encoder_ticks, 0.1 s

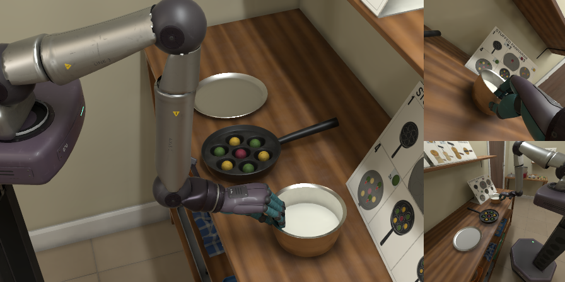R joints 1 73 -5 114 -16 -73 3, 544 23 63, 46 10 -88, 86 19 47, 0, tips 15 42 123, 18 54 125, 4 55 124, -13 59 122, -27 70 110. Torso joints 821. Camera 619 -1037 1120, -14 77 -62, 99 12 -7
2055,2878,1987,3344,1868,1218,2086,0,15,42,123,18,54,125,4,55,124,-13,59,122,-27,70,110,821

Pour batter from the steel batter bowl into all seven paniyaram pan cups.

2055,2867,1987,3352,1869,1218,2087,0,20,73,105,19,35,116,5,46,120,-12,53,120,-27,68,109,821
